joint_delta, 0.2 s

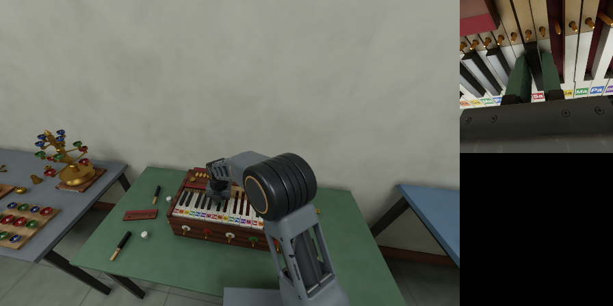R joints -30 32 100 0 48 37, 467 235 179, 0 0 -100, -11 -99 0, 17. Torso joints 472. Base. Camera 26 171 792, 78 4 -62, 5 -100 0

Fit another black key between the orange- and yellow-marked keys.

R500500500500500500509 B500500500
